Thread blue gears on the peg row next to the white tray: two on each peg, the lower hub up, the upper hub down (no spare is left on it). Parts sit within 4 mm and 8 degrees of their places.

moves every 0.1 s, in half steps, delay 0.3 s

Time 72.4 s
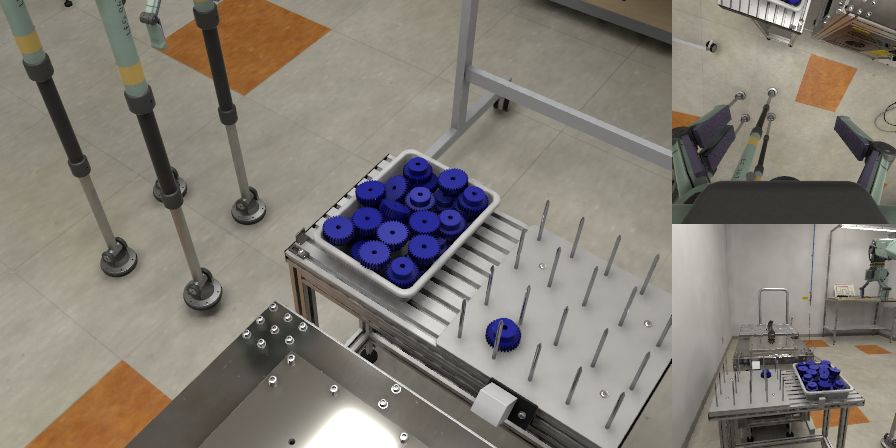C549 R431658487500600500460500408120e503623536

hold
B504498500
B514493500
B528487500
B541481500
B550477500
B554475500
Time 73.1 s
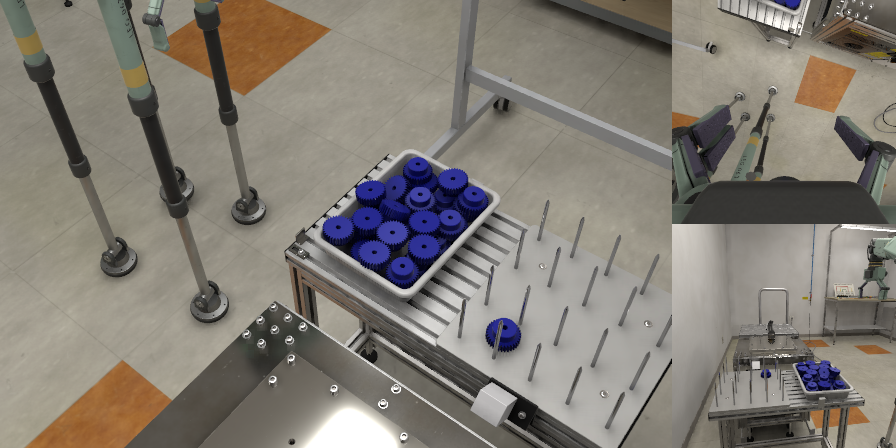C549 R435658483500600500460500408120e506623532

B551476499
B546479499
B535484500
B522490500
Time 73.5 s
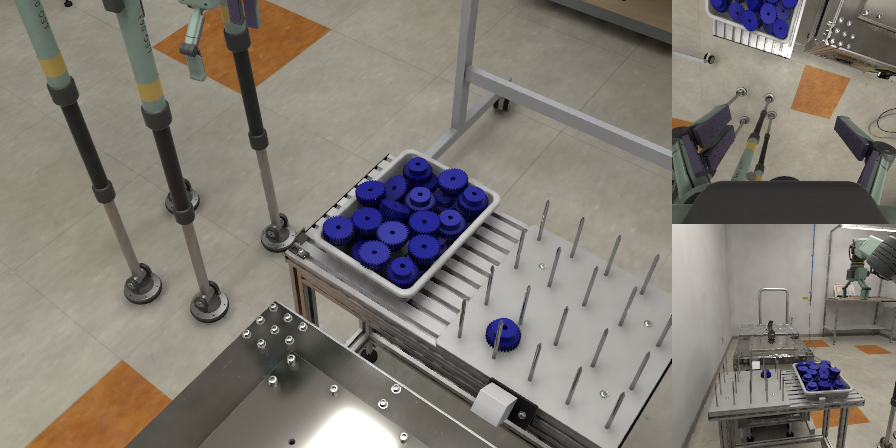C549 R451658464500600500460500408120e522623514

hold
hold
hold
hold
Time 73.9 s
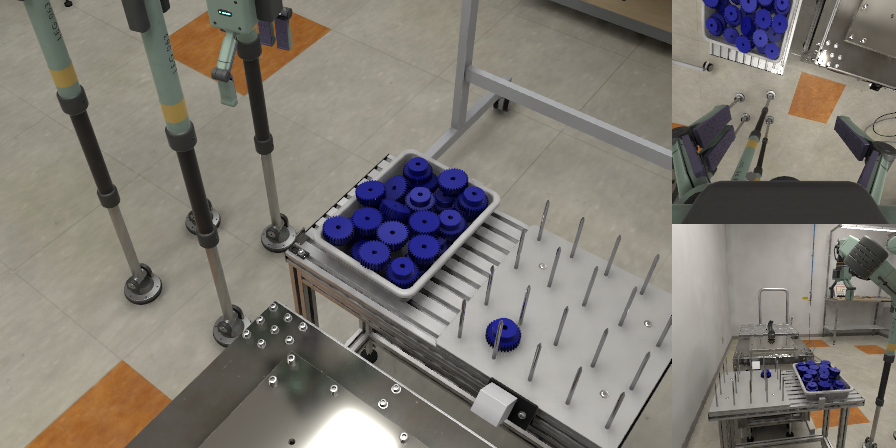C549 R459658455500600500460500409120e530623505

hold
hold
R511512503500502500500
R529526505500504500500
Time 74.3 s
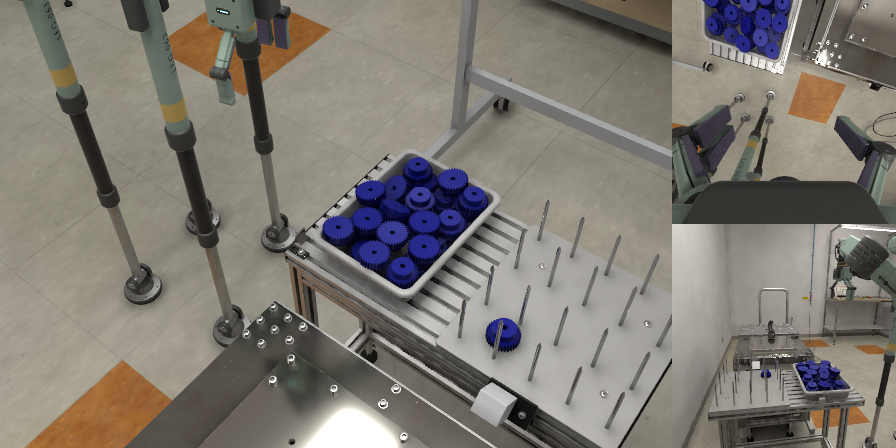C549 R458658456500600500460500409120e529623505

R554546510500508500500
R572564515500510500500e535538571
R581574518500512500500e535536590
R583574518500512500500e524524595
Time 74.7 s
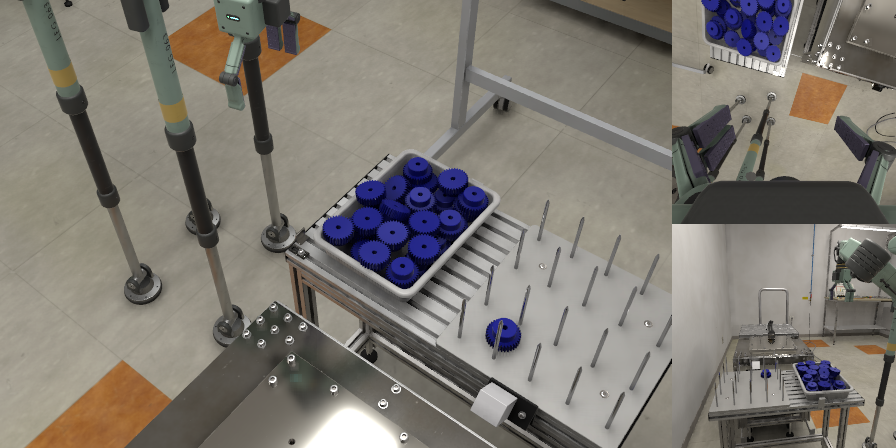C549 R464663457500600500457500410120e533629509

R583574518500512500500e522538590
R585574517499512498500e514532584
R583574518499512498500e506524580
R583574518499512498500e505534574
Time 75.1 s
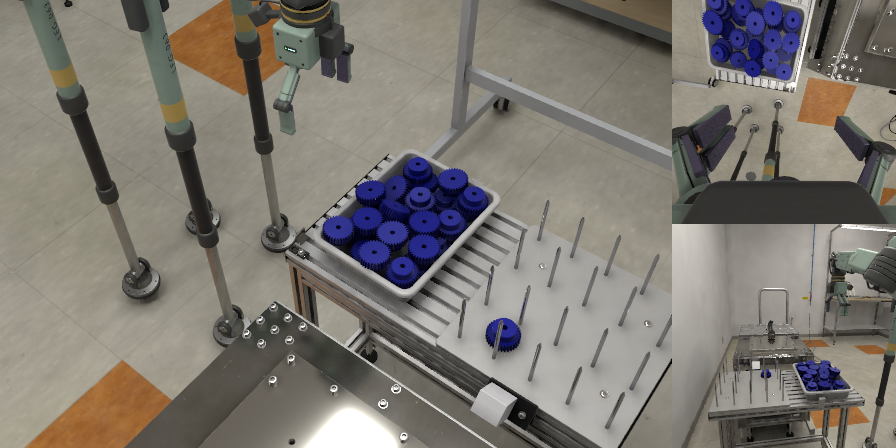C549 R482679461499600500449500414120e539636528

R583574518500512500500
R576568516500510500500
R556550512499508498500
R538534507
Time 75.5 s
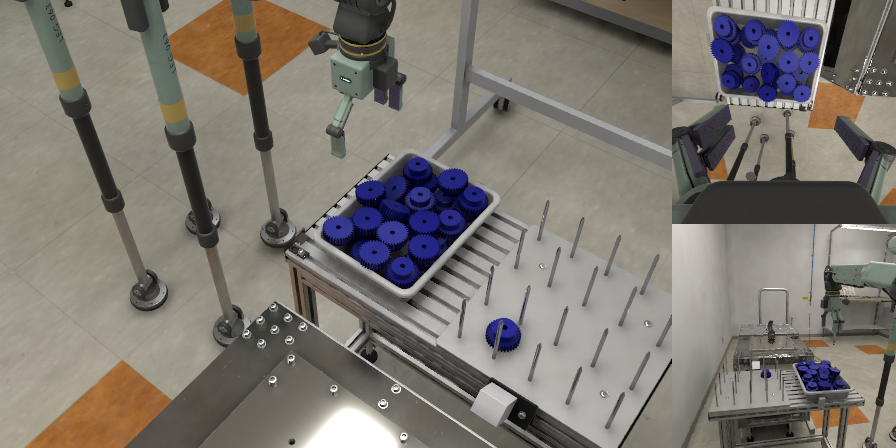C549 R500695464499600500441500419120e541645544

R522518503499502498500
R513510502
hold
hold
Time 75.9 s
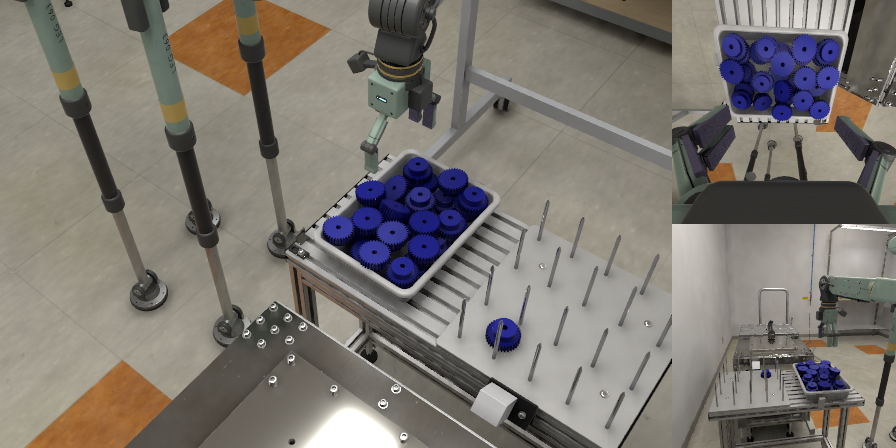C549 R508704466499600500438500422120e541651550

hold
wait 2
R508504485500496500460
R521508466500488500460
R538514442500478500460
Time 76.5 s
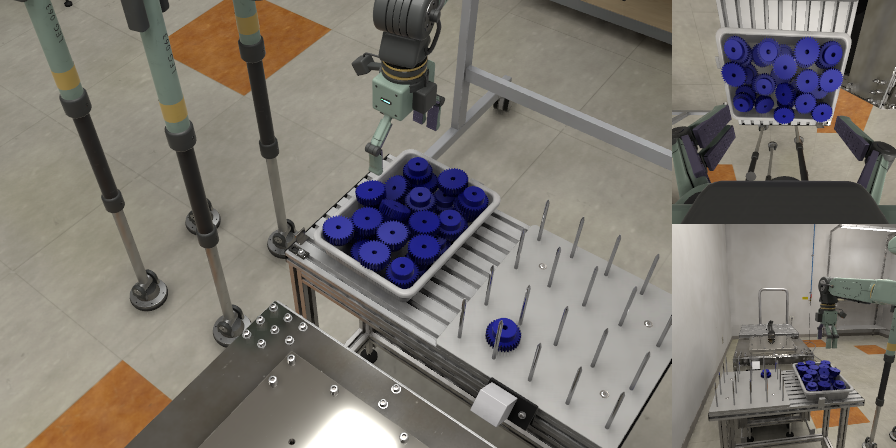C549 R509704466500600500438500422120e541651551

R550518421500470500460
R559522408500466500460
R559524408499466498460
R560524405499464498460
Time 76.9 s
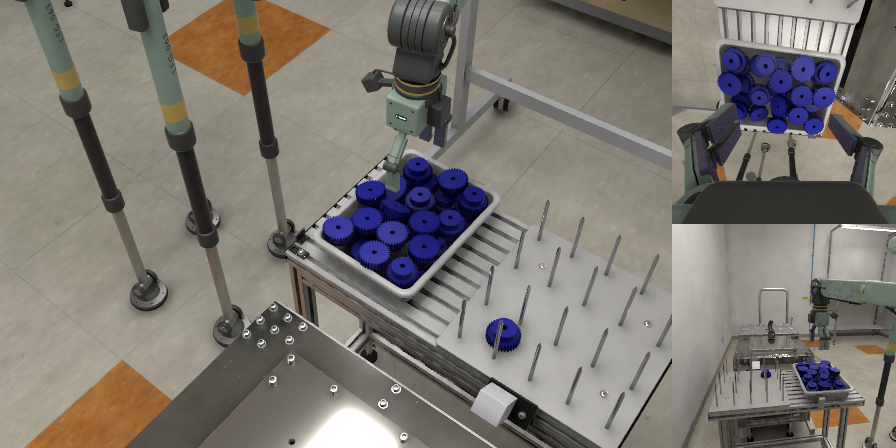C549 R516707455499600500450500414100e542651541

R560522405499464498463
R563522402499462498500
R560522405497464499500
R559522408497466499500
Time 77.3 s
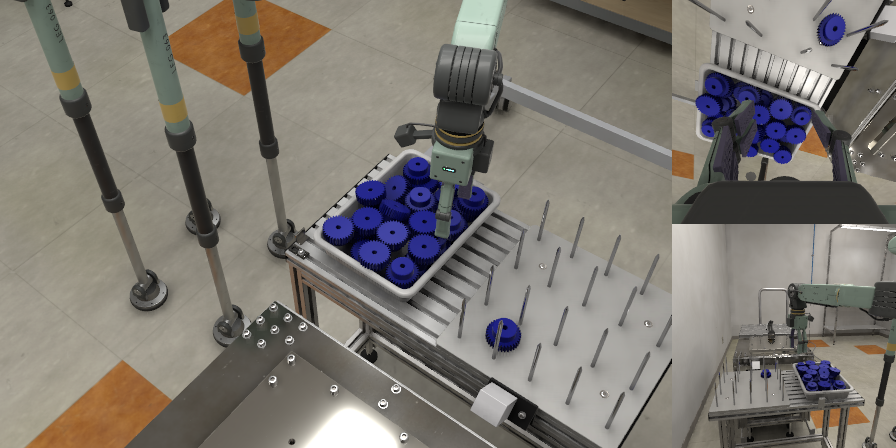C549 R529712435499600501474501404063e542653524

R554522413497468499500
R541516432499474496500
R527510458499482496500
R517504476
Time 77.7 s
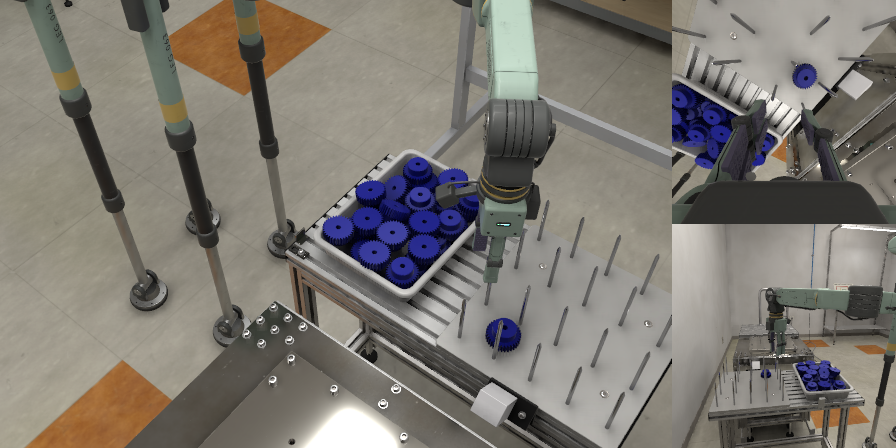C549 R541716416498600501498501400045e538655506

R510504486497496499500
hold
hold
hold
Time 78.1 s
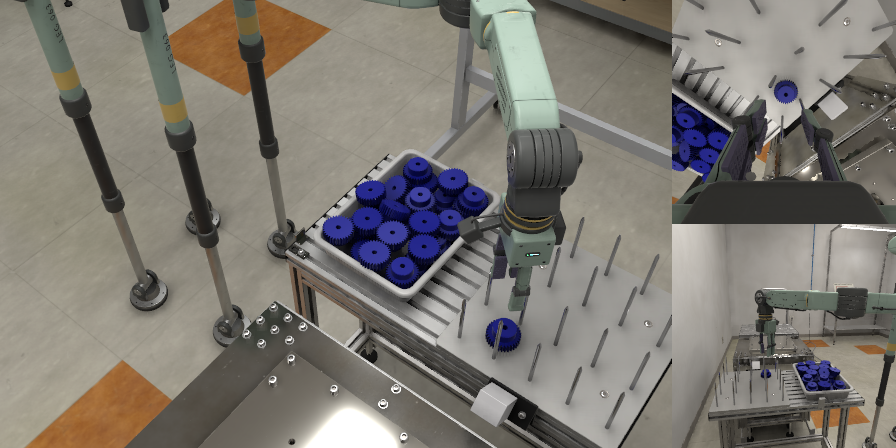C549 R545718410500600501507501400045e535656499

hold
hold
R500512500500498500500
R498528501499498498500
R497548499
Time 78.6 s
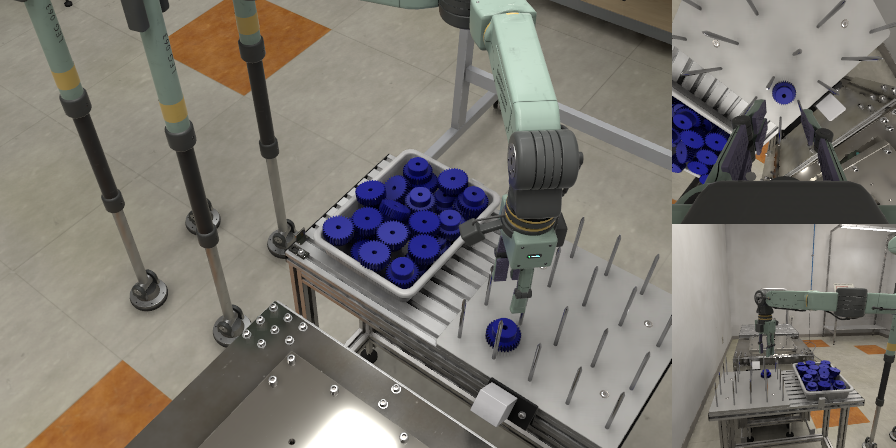C549 R545718409500600500507500400045e536656499

R499558498
R500566500
R500564500
R500556500
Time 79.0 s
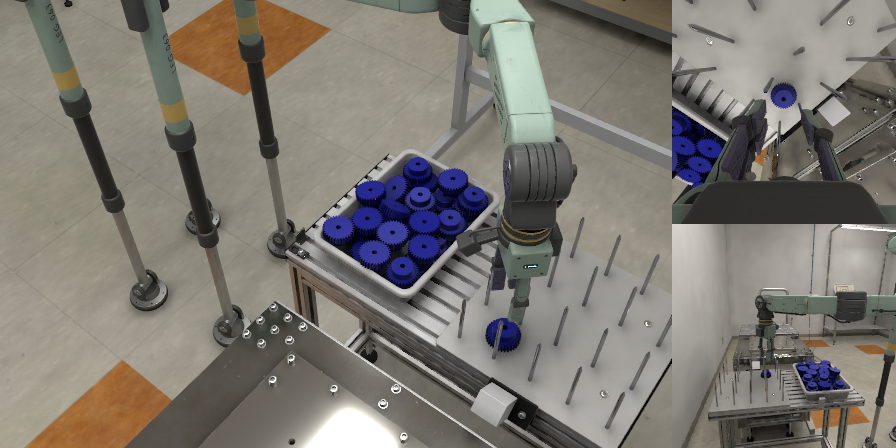C549 R545726409501600500508500400045e536660499

R500546500
R500534500
R502524499
R500512500
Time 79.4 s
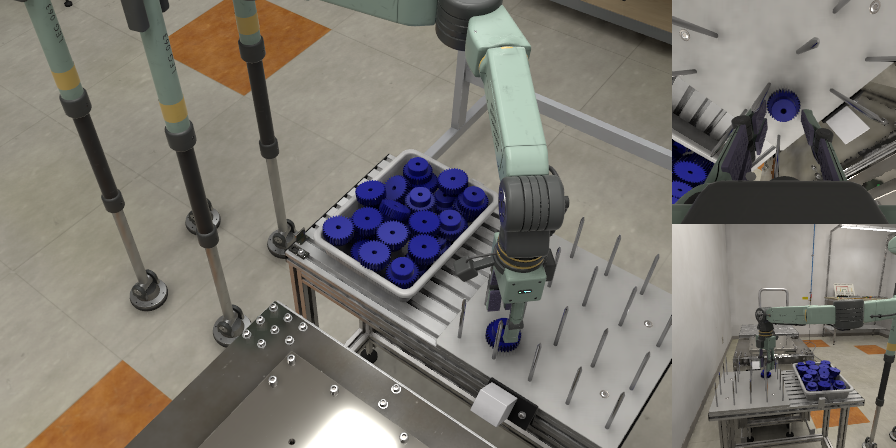C549 R545738409501600500508500400045e535666498

hold
hold
R502500499500500500460
R502500499500500500460
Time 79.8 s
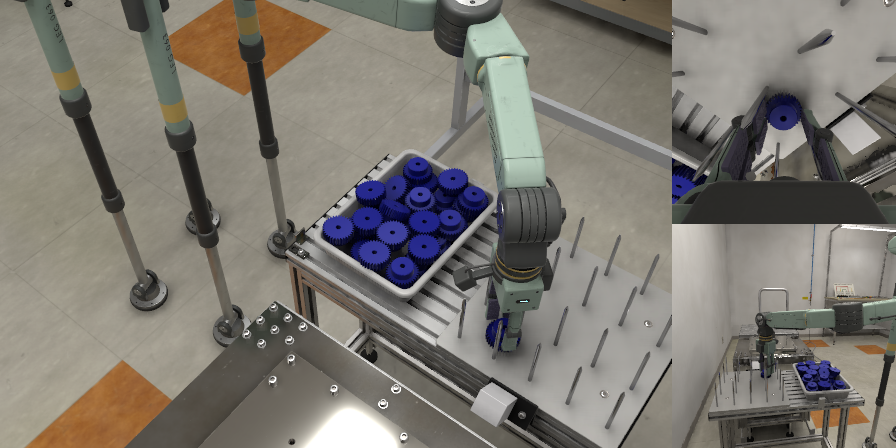C549 R545742409501600500508500400045e535668498

R500500500500500500460
R498500501500500500460
hold
hold
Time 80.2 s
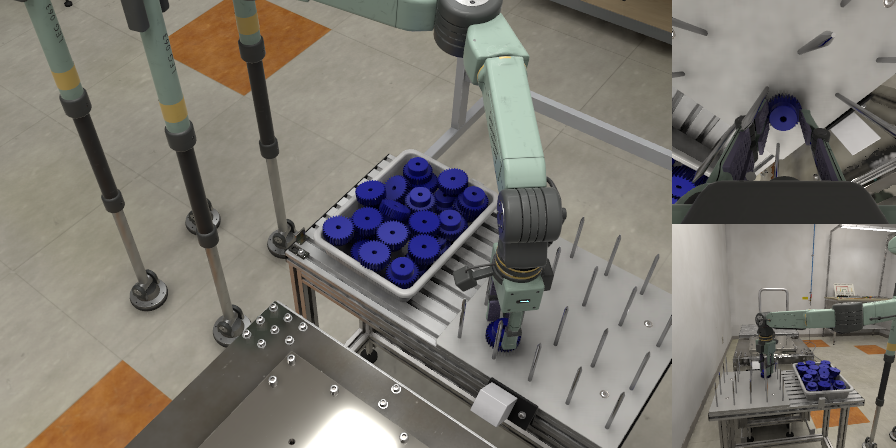C549 R545742409501600500508500400035e535668498

hold
hold
hold
hold
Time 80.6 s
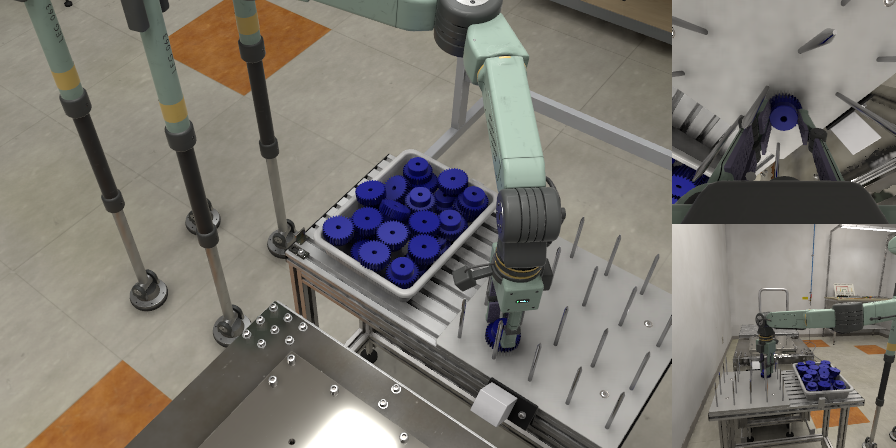C549 R545742409501600500508500400034e535668498

R500488500
R500472500
R500446500
R500426500
R500412500e503462501
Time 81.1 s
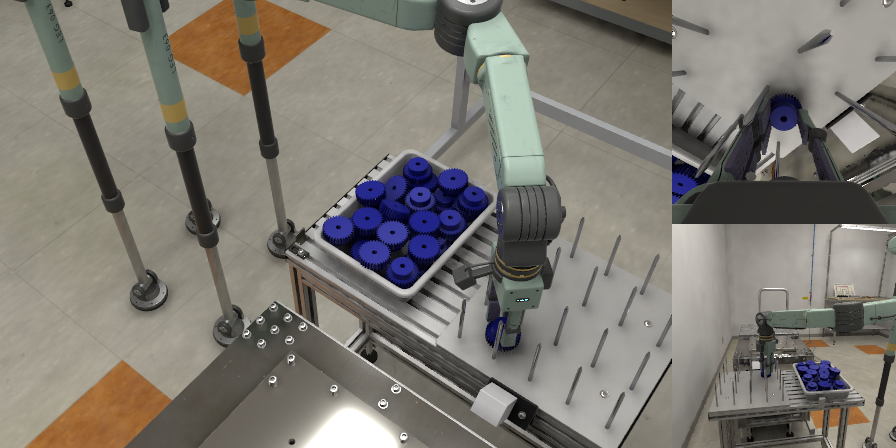C549 R545739409501600500508500400034e535666499

R498410501
R488416502
R471428503501502502500
R446460502501506502500
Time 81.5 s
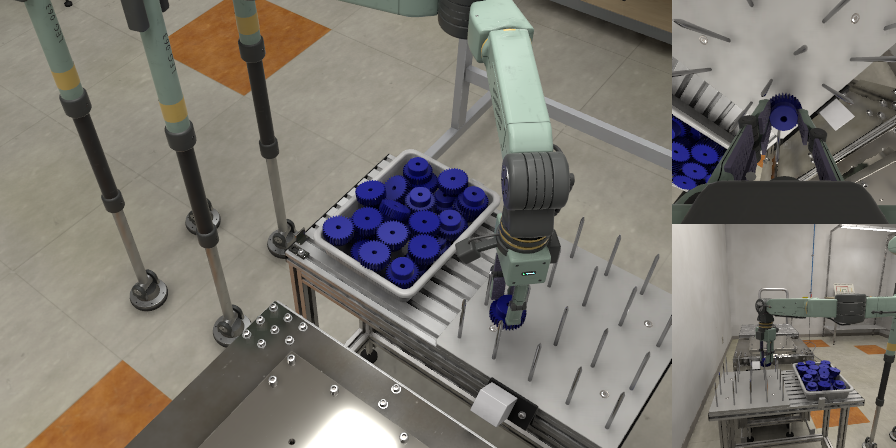C549 R545722409501600500508500400034e536658500

R432492503501508502500
R442508504
R463506503501504502500
R479504500
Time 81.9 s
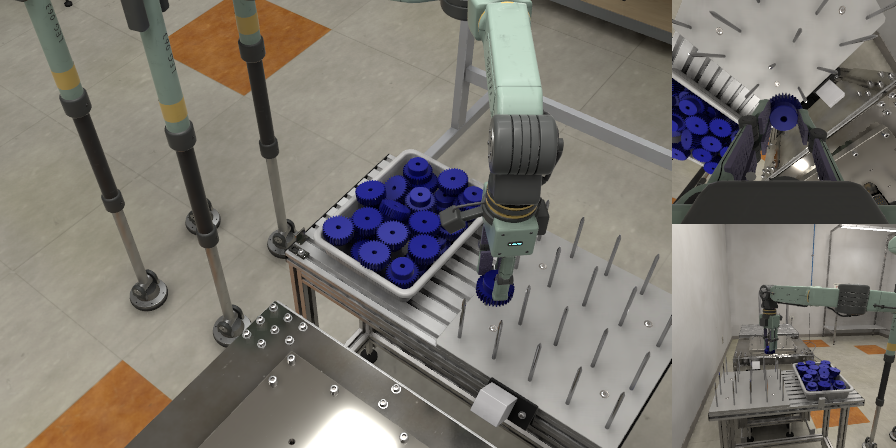C549 R535713410500600500504500400034e536654500

R487502500
hold
hold
hold
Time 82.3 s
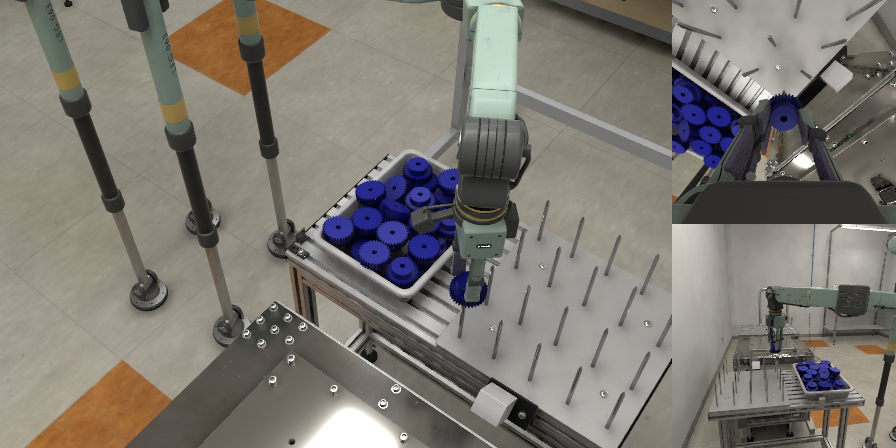C549 R529714410500600500502500400034e536654500

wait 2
R499510498
R499520498499500498500
R497524499
R498520501
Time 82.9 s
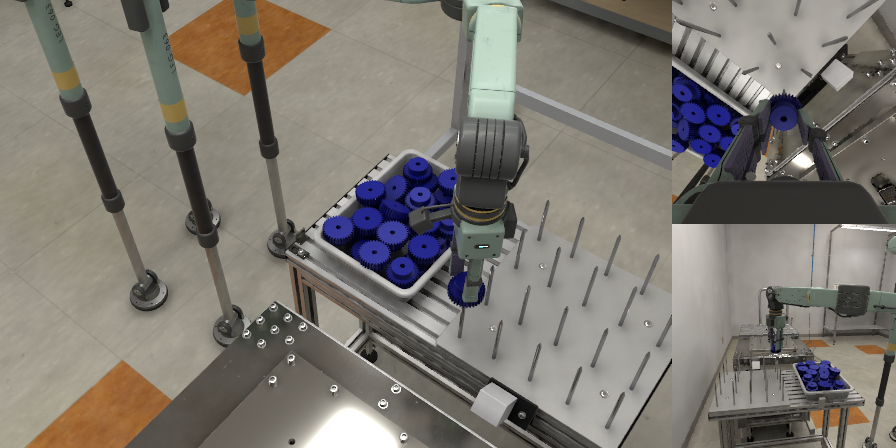C549 R529714410500600500502500400034e536654500

R500522500
R502526499
R500542500
R500558500
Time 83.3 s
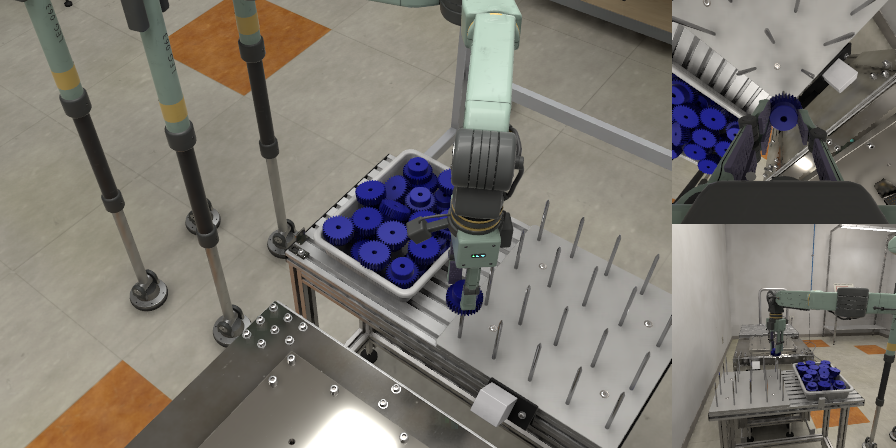C549 R529719410500600500502500400034e536656500

R500568500
R500566500
R500560500
R500546500
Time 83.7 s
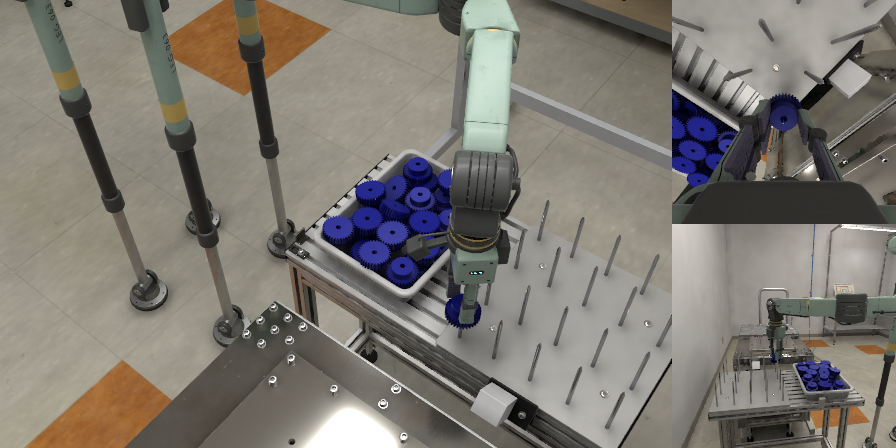C549 R529730410500600500502500400034e536662500

R500532500
R500520500
R500510500
hold
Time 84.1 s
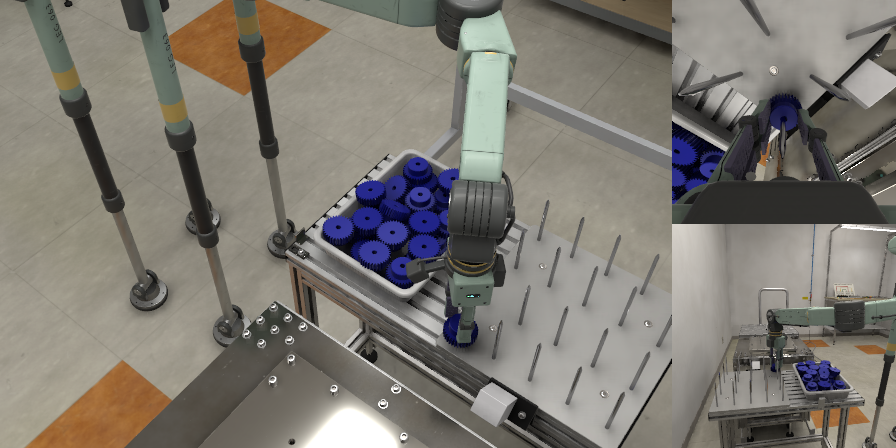C549 R529741410500600500502500400034e535667500

hold
R500502500500500500511
hold
hold
hold
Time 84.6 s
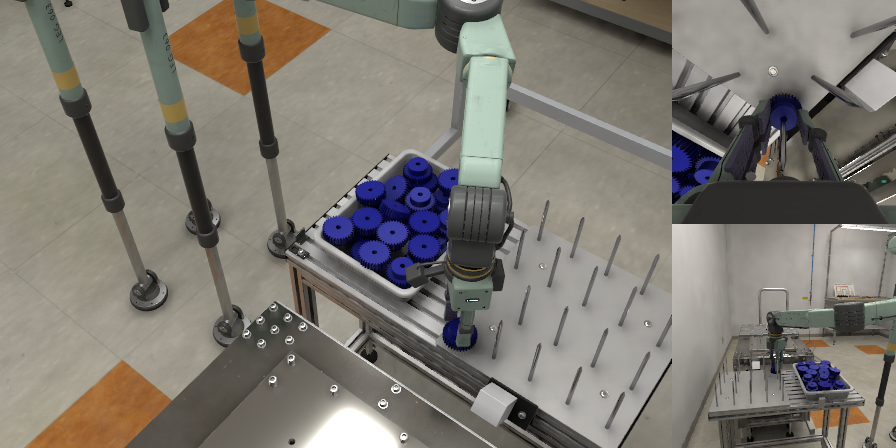C549 R529742410500600500502500400034e535668499

R500492500
R500478500
R500454500
R500430500
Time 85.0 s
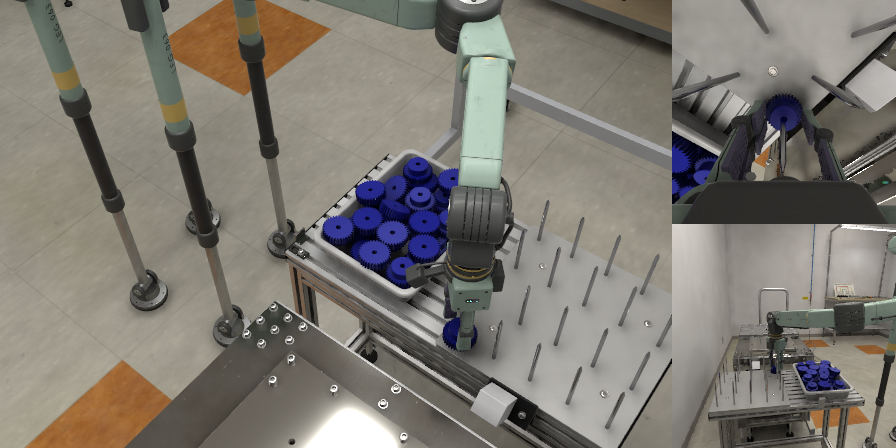C549 R529742410500600500502500400045e535667500

R500414506
R501412516502500499500e506464513
R502430539e512470538
R502464573501502497500e522476569
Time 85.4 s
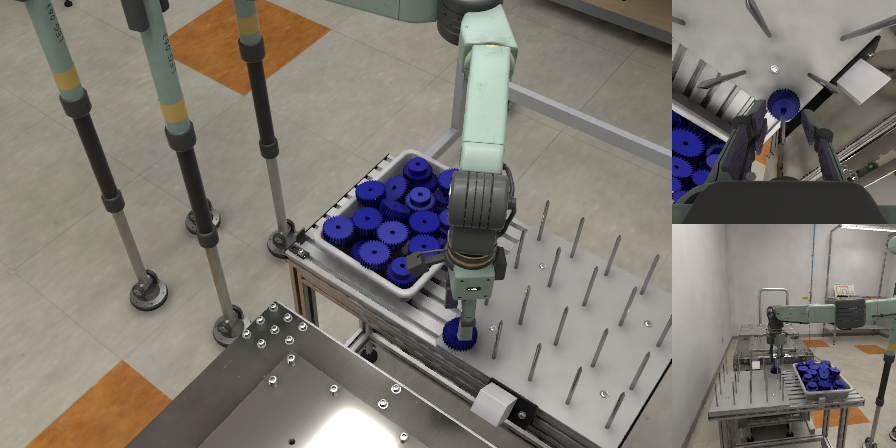C549 R529731410501600500502500400045e536661501

R502492600501502497516e526488595
R502500606501500497500e523496598
R502510604501500497500e516502596
R502508604501500497500
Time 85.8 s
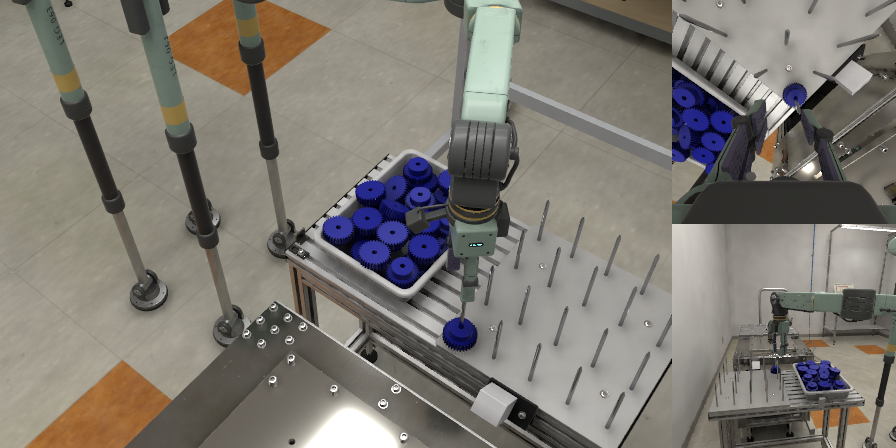C549 R530719422502600500501500400045e540655514

R503510608501500497500
R504506606501500497500
R502508606503502497500
R502508604503502497500
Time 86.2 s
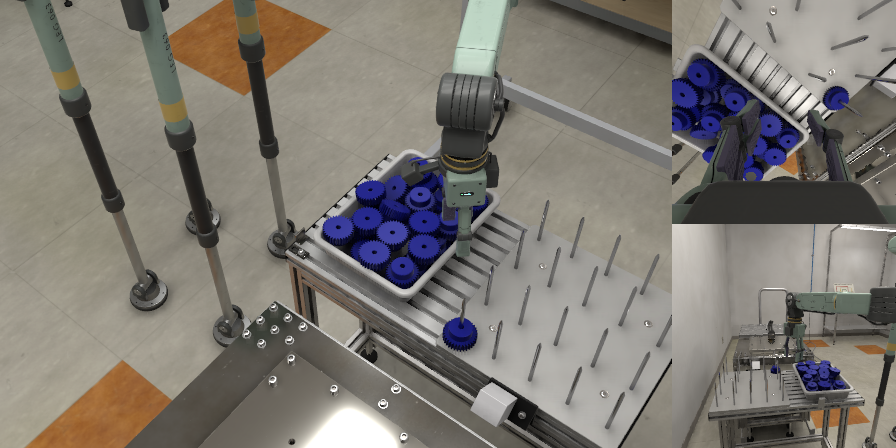C549 R530720444505600500502500400061e543655536

R501508602
R503508596501500497500
R502506579e474502577
R500504552e481504552
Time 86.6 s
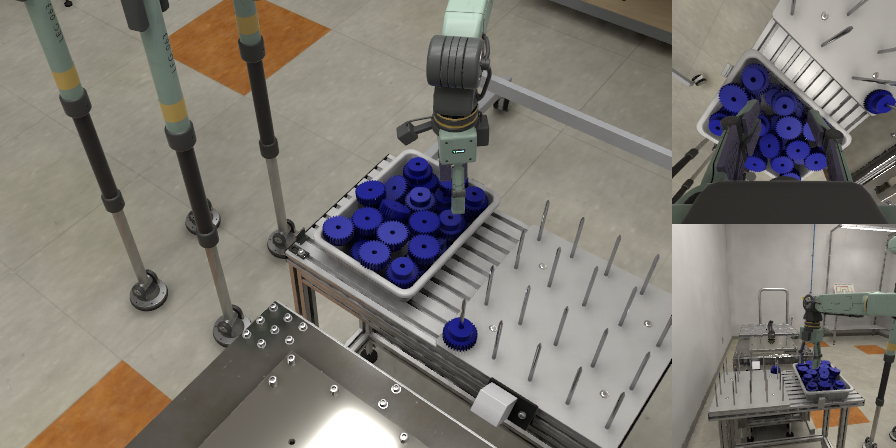C549 R531721466508600500501500400061e540654557

R501502529e489502531
R501502516502500499500e495500510
hold
hold
